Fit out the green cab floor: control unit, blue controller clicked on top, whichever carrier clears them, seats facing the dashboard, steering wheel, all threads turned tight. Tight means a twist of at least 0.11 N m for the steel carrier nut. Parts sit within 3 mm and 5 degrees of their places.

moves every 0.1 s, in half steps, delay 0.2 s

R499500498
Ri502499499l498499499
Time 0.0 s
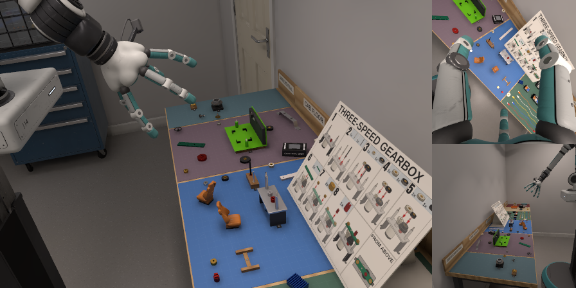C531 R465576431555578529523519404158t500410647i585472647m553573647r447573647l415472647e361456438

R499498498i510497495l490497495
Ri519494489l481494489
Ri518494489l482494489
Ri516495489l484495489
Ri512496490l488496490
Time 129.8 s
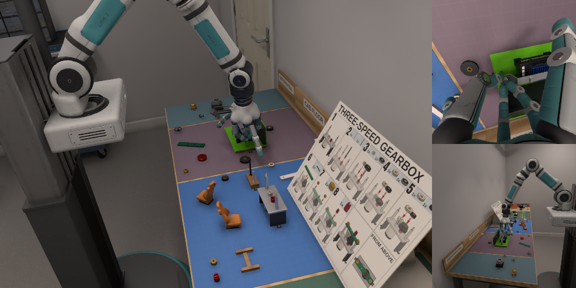C531 R511661527502598519594492533008t500487648i606466636m507509646r493509646l394466635e453516507

R499504503502608521500
R498506501503592518500
R498506501502552510500
hold
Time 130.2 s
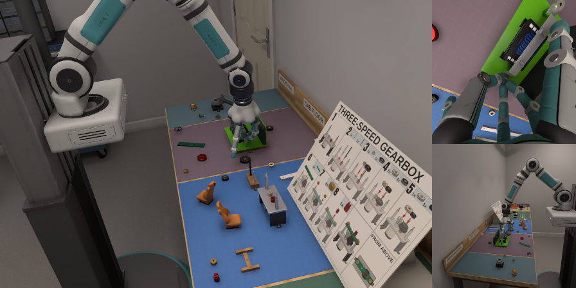C531 R511661528502598519594505467008t500487648i605466636m507509646r492509646l396466636e453516507

hold
Rt500503499m497496498r504496498
R498504501t500502499m498498499r503498499
R498494501t500501500m499500500r501500500
R498490501499486498500t500499500m500501500r500501500
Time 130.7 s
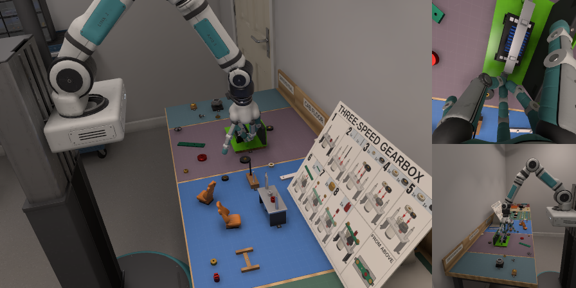C531 R511661528502598519589507454004t500492645i604466636m506508646r492508646l396466636e453515507

R498490501500448489500m501501500r499501500
R497494499500414483500t500497500i502499499m501502500r499501500l498500499
R497498499499400481500t500496501i505498496m501502500r500501500l495499496
R497500499498396479500i506498495r501501500l494498495
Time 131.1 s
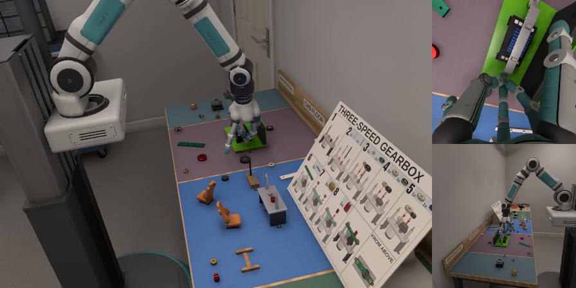C531 R511660528502598519599501488006t500491645i605466636m507509646r491509646l396466636e452515507

R499498498498394479500t500497501r501501500l494498495
R499498498498394479500i504499496
R499498498498394479500i503499497l497499498
R497498497498394479500
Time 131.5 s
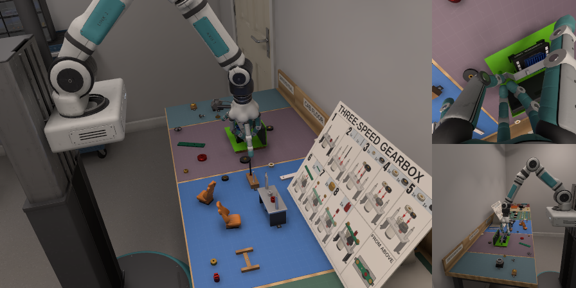C531 R511660528502598519584488553010t500488646i610464632m508511646r492510646l389464631e452515507

R497498497498394479500i504499496
R497498499498394479500
R499500498498394479500
R499500498498394479500
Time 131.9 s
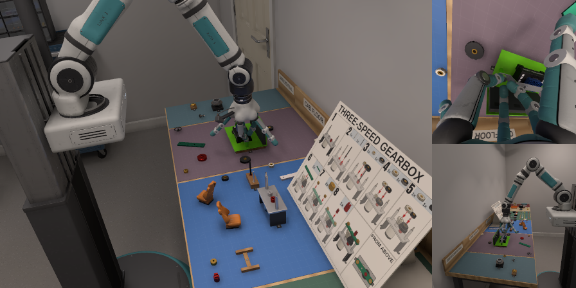C531 R511660528502598519509481598011t500487646i611464631m508511646r492510646l387463629e452514507

R499500498499402481500t500501500i502499498m499499500r501499500
R497508499500440489500t500505500m497496500r503496500
R497516499499486498500
R499512498500540506500t500505500m497496500r503496500
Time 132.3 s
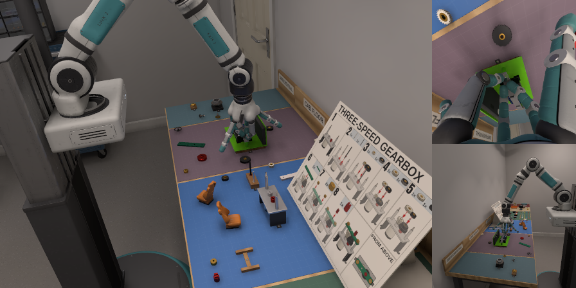C531 R511660528502598519447485584010t500487646i611464631m508510646r492510647l387463629e453515507

R496510500502584516500t500498500m500499499r505494502
R496510501502604521500t500504498m496494497r504496497
R496512501502608521500t500507496i499500501m494492495r505494494l502501502
R494512500502608523500i497501502m493492495r504495493l504501504
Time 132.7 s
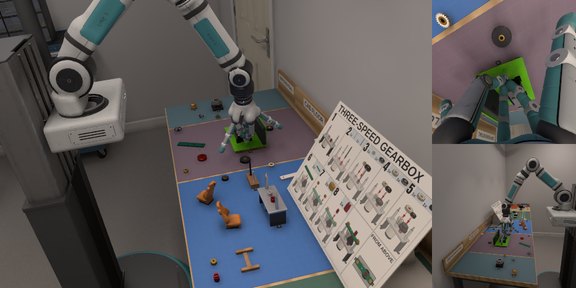C531 R511661528502598519482481597004t500491646i611464631m507510648r495507650l387463629e453515507

R494512500502608523500t500508496i496501503l505502505
R494512502502608523500t500508496i496501503m494492495r506495495l505502504
R495510504502608521500t500509495i494502505m493491494r506494495l504502504
R495510504502608521500
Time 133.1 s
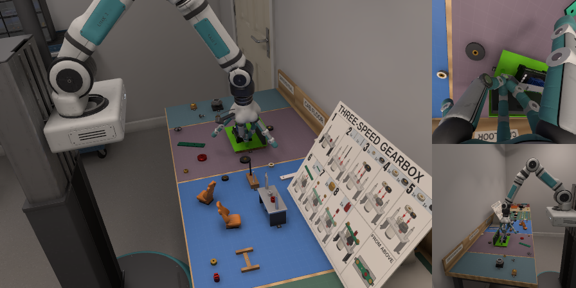C531 R512661527502598519558483580001t500493645i607465634m506508647r495505646l391465633e453515506

R496510506502608523500t500511494i494502505m492490493r507493494l505502504
R496510506502608523500
R496510506502608521500t500513492m492490492r509492493l504501503
R496510506502606521500t500514491i500501500m492489492l503500502
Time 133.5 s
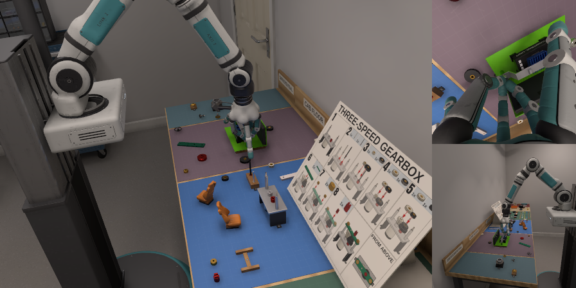C531 R511661527502598519599496514000t500492646i602467638m506507646r494504646l396467637e453515506

R496504506503572514500t500511493i503499498m494492494r508495495l499499499
R496494506t500503497i506498495m498498498r503501498l494498495
R498492505500474496500t500496500i507497494m502503500r500506500l492498494
R497494503499428487500t500494501i507498494m503504501r500506500l491497493
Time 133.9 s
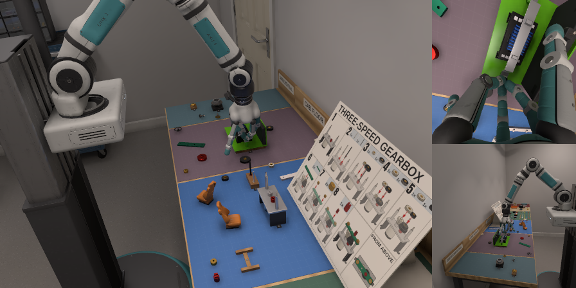C531 R511661527502598519589507455001t500492646i602467639m505507646r493504646l398467639e453515507

R496498500500404483500i508497493l493498494
R497498499499398481500i506498495
R499498498498394479500l497499497
R499498498500394478500m500501500
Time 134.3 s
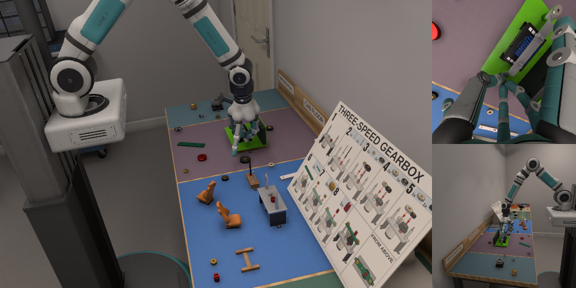C531 R511660528501598519600497507010t500487647i611464631m508510647r492510646l389464631e452515507

R499498498498394479500
R499498496498394479500
R499498498498394479500
R497498499499394481500
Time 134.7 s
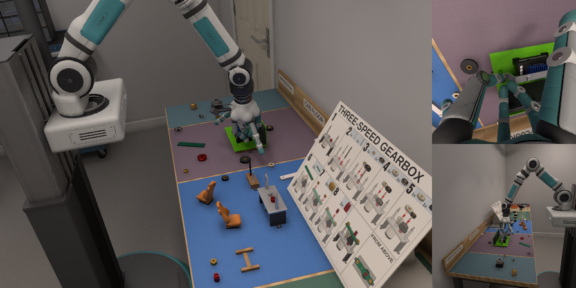C531 R511660528502598519556483581011t500486647i613463629m508511647r492511646l389464631e452515507

R497498499498394479500
R499500498498394479500
R499500498498396479500
R497504499499418486500t500504500m498497500r502498500
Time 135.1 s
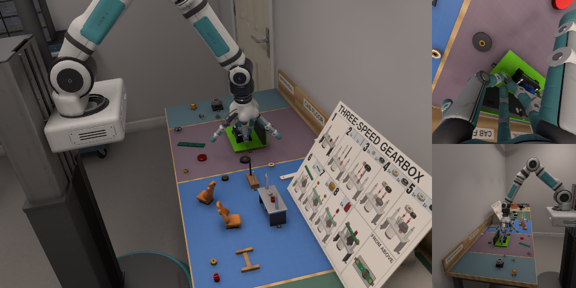C531 R511660528502598519479482596011t500486647i613463629m508511647r492511646l389464631e452515507

R497512497499460492500t500505500m497496500r503496500
R499514496501514502500t500504500m497496500
R497510499502566512500t500499500m499499499r503496500
R496510501503596518500t500503499m498496498r502498499
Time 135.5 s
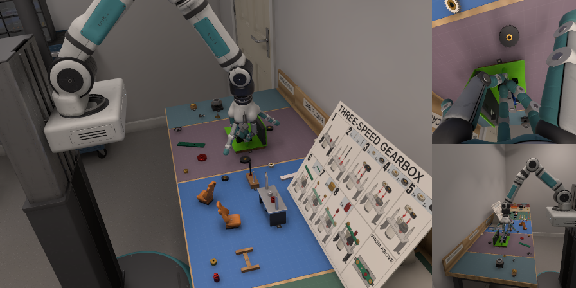C531 R511661528502598519449485585007t500489647i613463629m507510648r493509647l389464631e453515507

R496510501502606521500t500508496i498501502m495493496r503496497l500500499
R496508500502608523500t500510495i497501503m495495497r502498497l501500501
R496506500502610523500t500511494i496501503r502498498l502500501
R496506501502610521500i497501503m497497498l501500501
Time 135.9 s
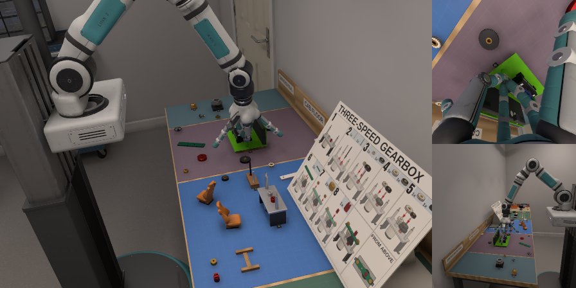C531 R511661528502598519511481598007t500487648i612463630m507509647r494507647l390464632e454516507

R496506501502608521500
R498506501502608521500i496501503l503501502
R499508503502608521500i499501501l501501501
R499508503502608521500
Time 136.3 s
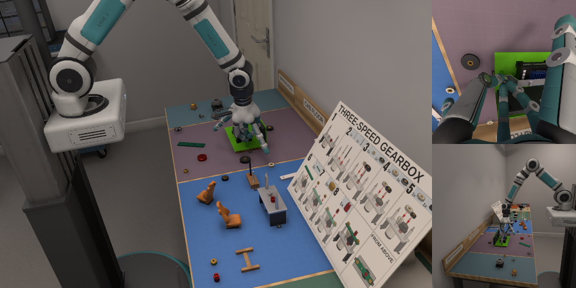C531 R511661527502598519580487559007t500488648i609464633m507509647r493508646l391464633e453515507

R499508503502608523500i499501501l502501501
R499508503502608523500r502497499l502500501
R499508503501592519500t500504498i498500501m497497498r503496498
R497508503502552510500l501500501
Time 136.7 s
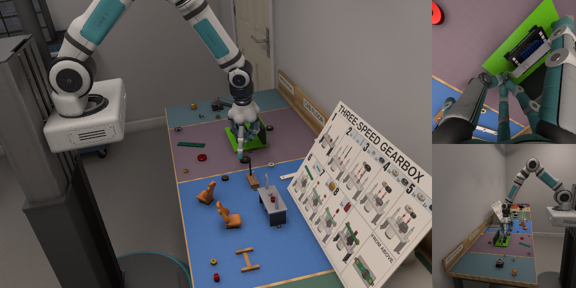C531 R511661527502598519599501485002t500492645i607466634m506507646r494508646l394466635e453516507

R496508501501518504500i499500500
hold
hold
R496500501t500504498i500501501
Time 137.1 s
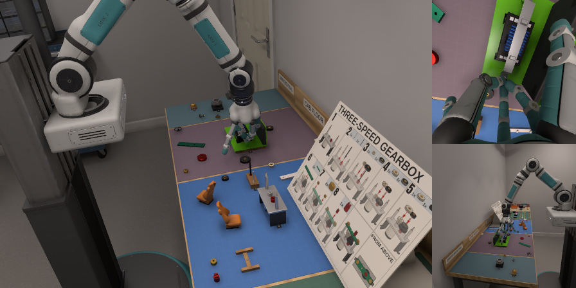C531 R511661527502598519589507454002t500492646i605465635m506506646r494508646l395466636e453516507

R496492501500494500500t500501499i503500498m499501499r501499499l497499498
R496490501499460492500t500497500i506498495m501503500r499502500l493498494
R498494501500422483500t500494501i507498494m502505501r498503500l492498493
R497496499499402481500i506498495l495499496
R497498499499396481500
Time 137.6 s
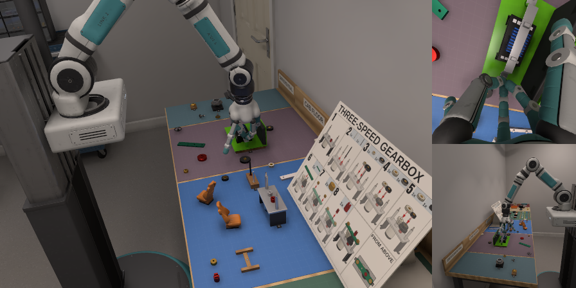C531 R511660528502598519596503474004t500491645i608465633m506507645r493509646l391464633e452515507

R499498498498394479500l496499496
R499500498498394479500l498499498
R499500498498396479500
R497498499499396481500
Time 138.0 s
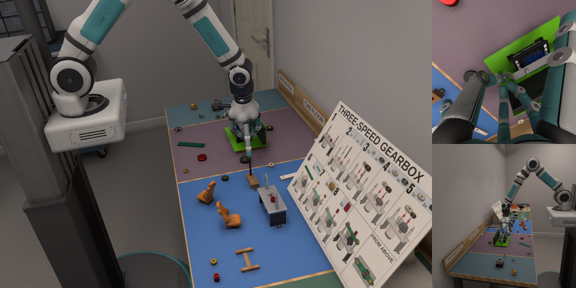C531 R511660528502598519587489549011t500486646i613463629m508511647r492510646l388464630e452515507

R497498497499394481500
R499498496498394479500
R499498498498394479500
R497498499498394479500
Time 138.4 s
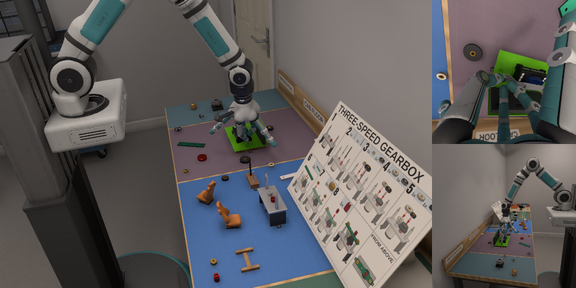C531 R511660528501598519525481595011t500486646i613463629m508511647r492510646l387463629e453515507

R497500499498396479500m500499500
R499506498501426485500t500504500m498496500r502498500
R499514498t500505500m497496500r503497500
R499514498500524504500t500503500m496495499
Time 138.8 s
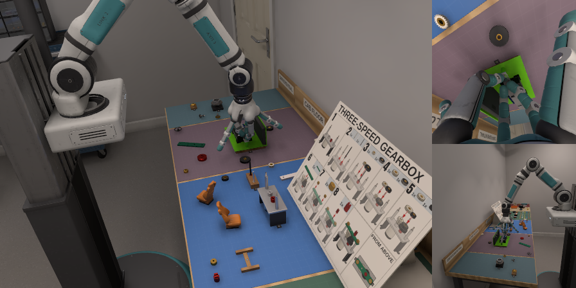C531 R511660528502598519450485585011t500486646i613463629m508511647r492510646l387463629e453515507

R497510499501574514500t500498500m499499499r503496500
R496510501501600519500t500501499m498497498r501499499
R498508501502608521500t500509495i499500501m495494496r503496497l502501501
R497506499502608521500i497501503m495495497l503501503
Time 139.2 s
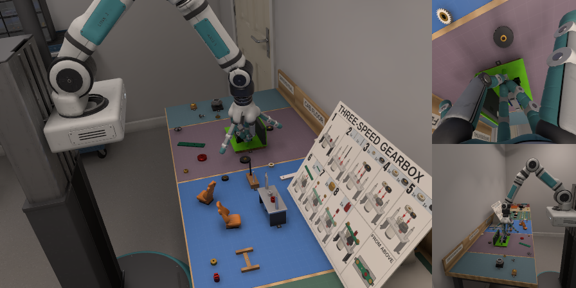C531 R511661528502598519476482595009t500486648i613463629m508510648r493508647l387463629e454516507

R497506499502608521500i496501503r502498498l503501503
R498506501502608521500i496501503l505502505
R496506501502610521500l503501503
R498506501502610521500i496501503
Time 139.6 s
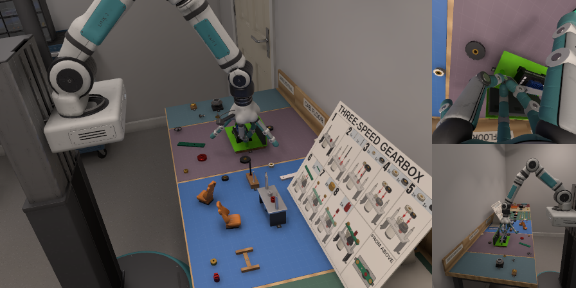C531 R511662528502598519553483583007t500487647i610464632m507509647r494508646l389464631e454516507

R498506501502608521500
R498506501502608523500
R499506503502608521500
R498508501502608521500
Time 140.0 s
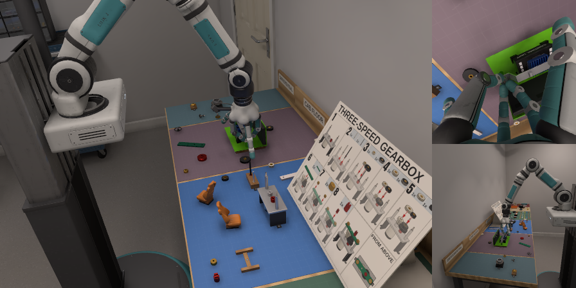C531 R511661528502598519599496510007t500488647i606466635m507508647r493508646l392465634e454516507

R498502501502584516500t500501500m498499499r501498500
R496494501501542508500t500496502m500501500r501500500
R496490501499490498500r500501500
R496492500500440489500t500495501m501502500r500501499
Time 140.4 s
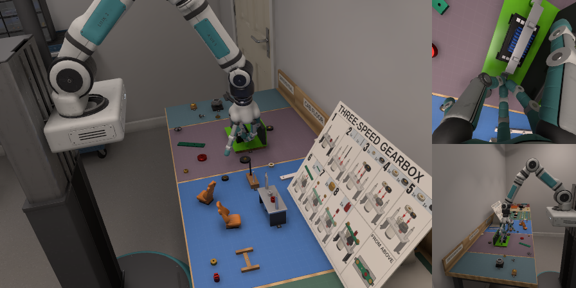C531 R511661528502598519590507456004t500491645i605466635m507507647r493508646l392465634e453515507

R497496499500410483500i501500499m501503500r499501499
R499498498499398481500i504499497r500501500l497499498
R499498498498396479500i506498495r500501501l496499497
R499498498498394479500i506498495m500501500r500501501l496499496
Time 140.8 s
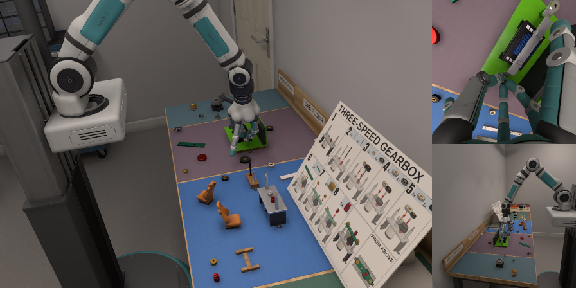C531 R511660528501598519600498501009t500487646i605466635m508509647r492509645l392465634e453515507

R497498499498394479500l497499497
R497498499499394481500i503499498
R497498499499394481500
R499498496498394479500r500501500
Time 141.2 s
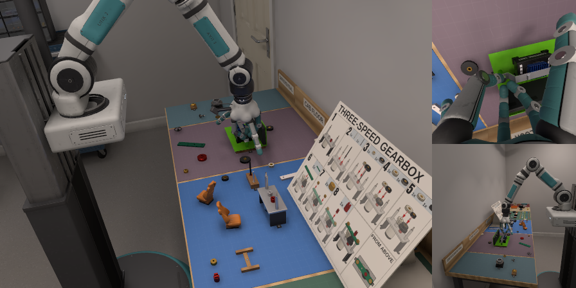C531 R511660528502598519568485572011t500486646i611464630m508511647r492510646l388464630e453515507

R499498496500394478500
R499498498498396479500i501500499
R499500498498396479500
R497502499499408481500t500502500m498498500r501498500
